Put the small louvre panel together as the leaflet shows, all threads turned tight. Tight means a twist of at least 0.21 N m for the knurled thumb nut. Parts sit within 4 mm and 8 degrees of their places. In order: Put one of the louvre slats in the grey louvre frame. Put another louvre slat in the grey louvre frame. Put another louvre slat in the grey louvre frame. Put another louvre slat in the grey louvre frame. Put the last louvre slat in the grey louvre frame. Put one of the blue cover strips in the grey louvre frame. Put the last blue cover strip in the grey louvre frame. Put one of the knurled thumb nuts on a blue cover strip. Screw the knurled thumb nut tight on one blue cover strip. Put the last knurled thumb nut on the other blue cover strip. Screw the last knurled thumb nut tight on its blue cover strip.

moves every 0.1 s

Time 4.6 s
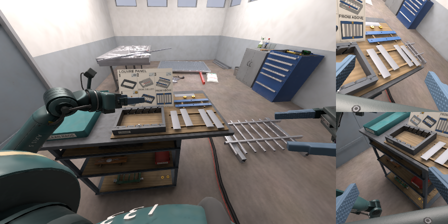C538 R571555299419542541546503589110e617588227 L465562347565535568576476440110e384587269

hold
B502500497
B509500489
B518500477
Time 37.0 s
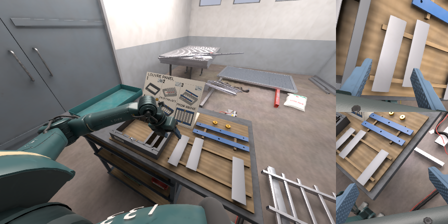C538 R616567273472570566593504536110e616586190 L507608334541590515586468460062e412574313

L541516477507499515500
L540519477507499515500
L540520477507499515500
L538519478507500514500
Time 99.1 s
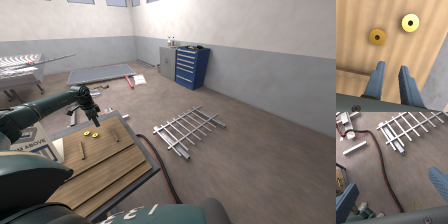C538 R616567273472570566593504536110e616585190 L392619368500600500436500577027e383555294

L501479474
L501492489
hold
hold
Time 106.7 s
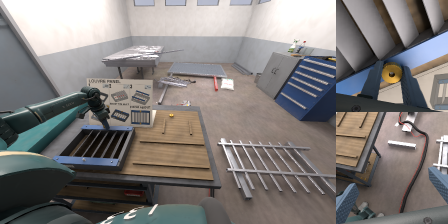C538 R616567273472570566593504536110e616585190 L408620364499600500427500568028e383557294

hold
hold
L500503500500522500504
L500503500500545500500
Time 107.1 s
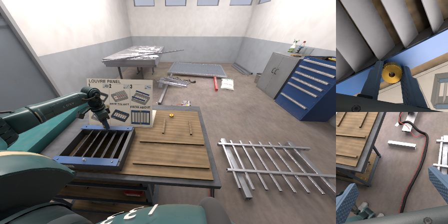C538 R616567273472570566593504536110e616585190 L408620364499600500434499575028e383557294

L500503500500557500500
L500503500500558500500
L500503500500557500500
L500503500500558500500
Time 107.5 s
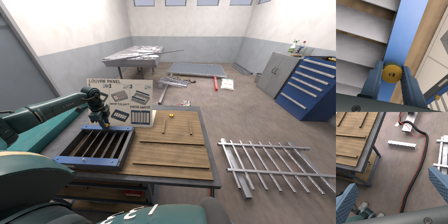C538 R616567273472570566593504536110e616585190 L408620364500600500509500600028e383557294

L500503499500558500500
L500503499500558500500
L500503499500558501500
L500503499500558501500
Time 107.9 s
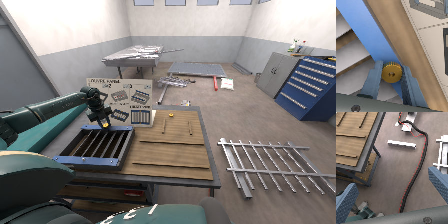C538 R616567273472570566593504536110e616585190 L408620364500600500579500562028e383557294

L500503499499558500500
L500503499499557500500e500496501
L499502499499558500500
L499502499500558501500
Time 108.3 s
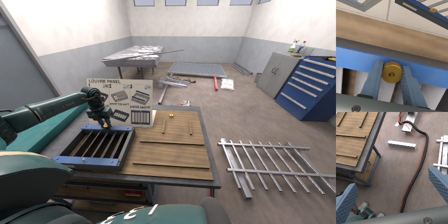C538 R616567273472570566593504536110e616585190 L408621364500600500599500485028e383556294

L499502499500558501500
L499502499499558501500
L499502499499558501500
L499502499500558501500
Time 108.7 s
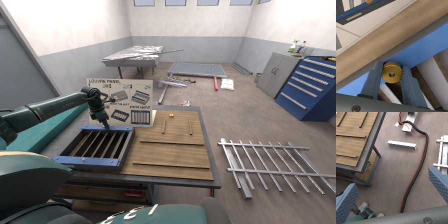C538 R616567273472570566593504536110e616585190 L409621364500600500556500417028e383556294

L499502499500557500500
L499502499500558501500
L499502499500558501500
L499502500500558501500
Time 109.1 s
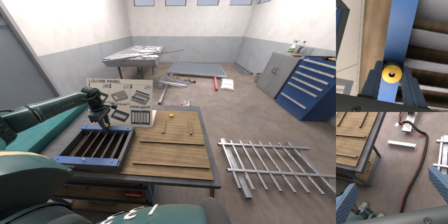C538 R616567273472570566593504536110e616585190 L409621364500600500479500402028e383556294

L499502500500558500500
L499502500500557500500
L499502500500557501500
L499502500500558501500
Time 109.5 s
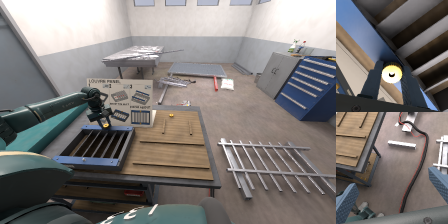C538 R616567273472570566593504536110e616585190 L409621364500600500415500448028e383556294

L499502500500559501500
L499502500500555501500
L499502500500535500500
hold
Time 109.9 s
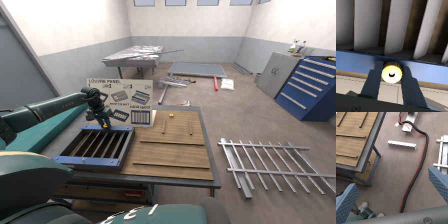C538 R616567273472570566593504536110e616585190 L408621364500600500401500516028e383556294

L499502500500503501500
hold
hold
L500500500500500500510
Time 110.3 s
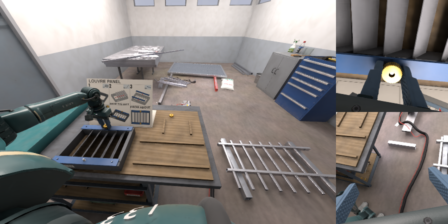C538 R616567273472570566593504536110e616585190 L408621364500600500402500518028e383556294

L500499501500496500509
L500498501500477501500
L500499500500456501500
L500500500500444500500e500497501
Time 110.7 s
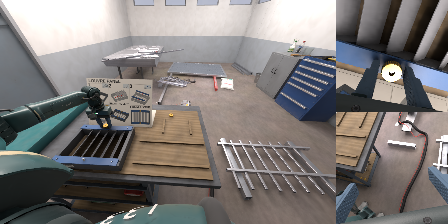C538 R616567273472570566593504536110e616585190 L409620364499600500401499487037e383556294

L500500500500442500500
L500499501500442500500
L500500500500441500500
L500500500501441500500
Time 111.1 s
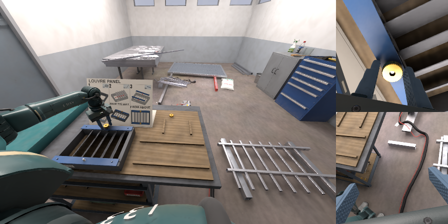C538 R616567273472570566593504536110e616585190 L409620364499600500442499418037e384556295

L500500500501442500500
L500500500500442500500
L500500500500442500500
L500500500500442500500
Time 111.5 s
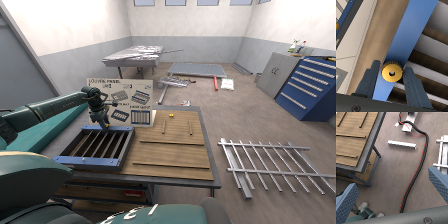C538 R616567273472570566593504536110e616585190 L409620364499600500522500402037e384556294

L500500500500442500500
L500500500500441500500
L500501500500441500500
L500500500501442500500
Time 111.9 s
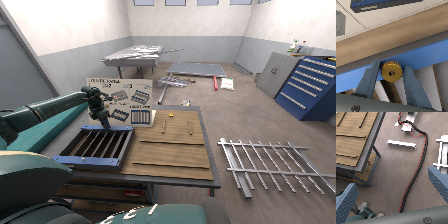C538 R616567273472570566593504536110e616585190 L409620364499600500587500450037e384557294

L500500500501442500500
L500500500500442500500
L500500499500442500500
L500500500500442500500e500497501
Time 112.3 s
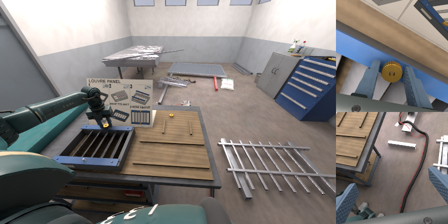C538 R616567273472570566593504536110e616585190 L409620364499600500595501531037e384557294

L500500500500442500500
L500500500500442500500
L500500500500441500500
L500500500500442500500
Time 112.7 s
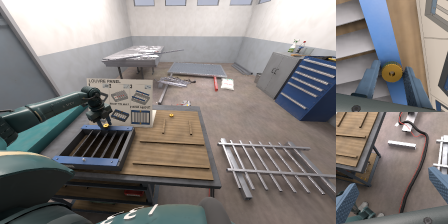C538 R616567273472570566593504536110e616585190 L409620364499600500541500591037e384557294

L500500500500442500500
L500500500500442500500
L500500500500442500500
L500501500500441500500
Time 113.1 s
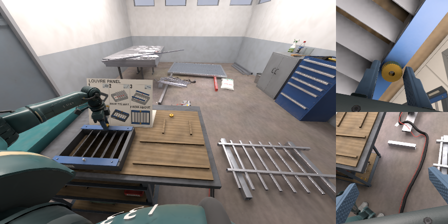C538 R616567273472570566593504536110e616585190 L408620364499600500461500592037e384557294

L500500500500449500486
L500500500500487500500
L500500500500530500500
L500500500500554500500
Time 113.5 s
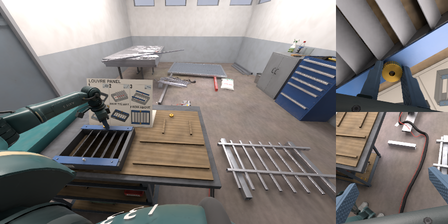C538 R616567273472570566593504536110e616585190 L409620364499600500442500581029e384558294

L500500500500559500500
L500500500500559500494
L500500500500558500500
L500500500500558500500
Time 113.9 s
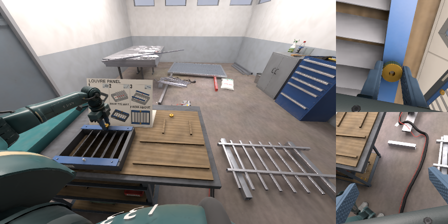C538 R616567273472570566593504536110e616585190 L409620364499600500522500598028e384557294

L500500500500558500500
L500500500500558500500e499496499
L500500500500558500500
L500500500500559500500
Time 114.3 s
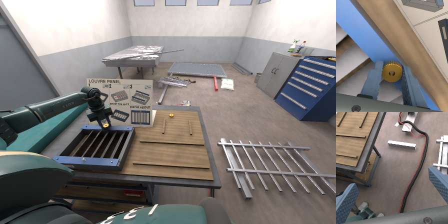C538 R616567273472570566593504536110e616585190 L409620364499600500586500550028e383557294

L500500500500559500500
L500500500500559500500
L500500500500558500500
L500500500500558500500
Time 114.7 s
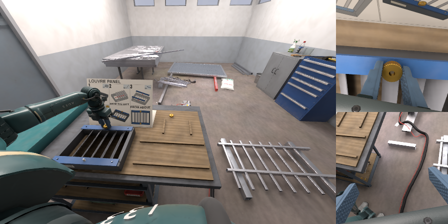C538 R616567273472570566593504536110e616586190 L409620364500600500595500469028e383557294

L500500500500558500500
L500500500500559500500
L500500500500559500500
L500500500500558501500
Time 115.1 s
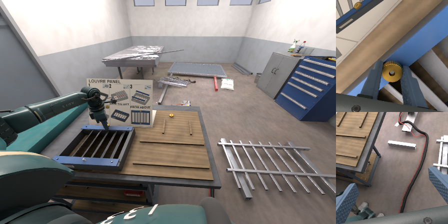C538 R616567273472570566593504536110e616585190 L409621364500600500541500409028e383557294

L500499500500558501500
L500499500500559500500
L500499500500558500500
L500499500500558500500
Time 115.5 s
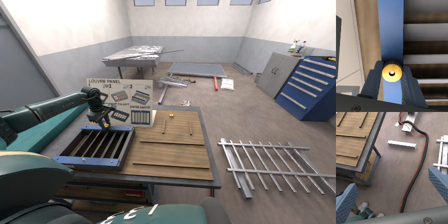C538 R616567273472570566593504536110e616585190 L409621364499600500460500408028e383557294

L500499500500558500500
L500499500500558500500e500495502
L500499500500558500500
L500499500500558500500
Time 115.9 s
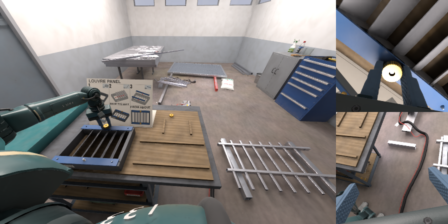C538 R616567273472570566593504536110e616585190 L409620364500600500405500467028e383555294

L500499500500554500500
L500499500500535500500
L500499500500515500500
hold
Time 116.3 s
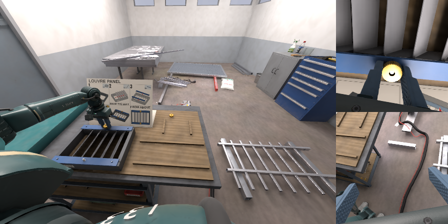C538 R616567273472570566593504536110e616585190 L409620364500600500402500519028e383555294

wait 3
L500498500
hold
hold
L500497500500477500510
L500497500500453500508
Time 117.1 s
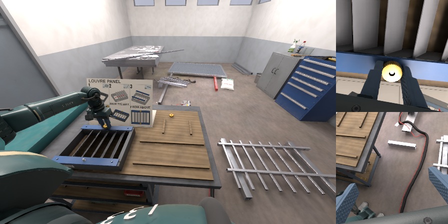C538 R616567273472570566593504536110e616585190 L409620364500600500400500509032e383555294

L500499500500442500500
L500502500500442500500
L500501500500442500500
L500500500500441500500
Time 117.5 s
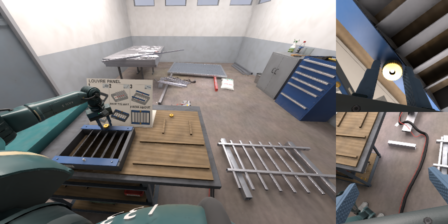C538 R616567273472570566593504536110e616585190 L408620364500600500420500440036e383556294

L501500500500442500500
L500501500500442500500
L500500500500442500500
L500500500500441500500
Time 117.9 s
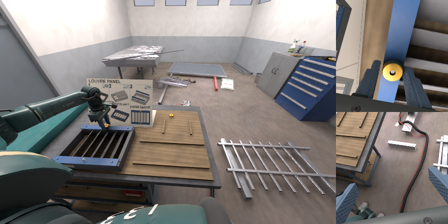C538 R616567273472570566593504536110e616585190 L409620364499600500501500400036e384556294

L500500500500442500500
L500500499500442500500
L500500499500442500500
L500500500501441500500
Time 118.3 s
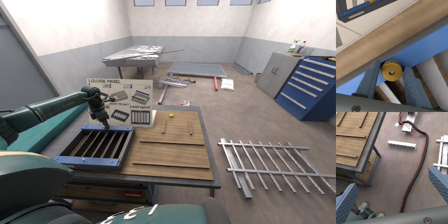C538 R616567273472570566593504536110e616585190 L409620364499600500574500433036e384557294

L500500501501441500500e499497499
L500500500500442500500
L500500500500442499500
L500500500500442500500
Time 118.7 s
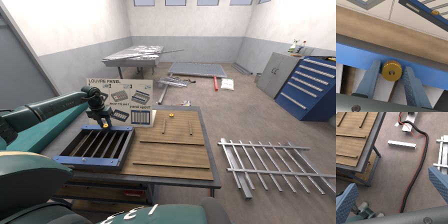C538 R616567273472570566593504536110e616585190 L409620364500600500599500510036e384556294

L500500500500442500500
L500500500500441500500
L500500500500441500500
L500500500500442500500
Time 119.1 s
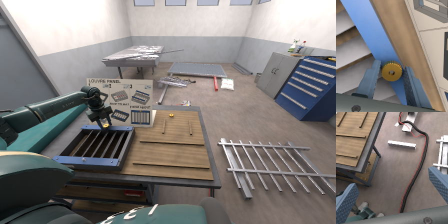C538 R616567273472570566593504536110e616585190 L409620364500600500559500581036e384557294

L500500500500442500500
L500500500500442500500
L500500500500441500500
L501500500500442500500
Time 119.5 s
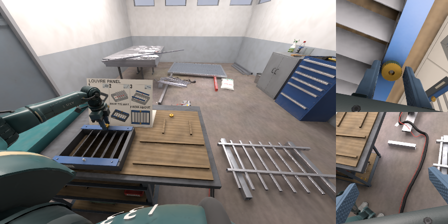C538 R616567273472570566593504536110e616585190 L408620364500600500480500598036e384557294

L501500500500441500500
L500500500500450500486
L499500500500488500500
L500500500500530500500e499496499
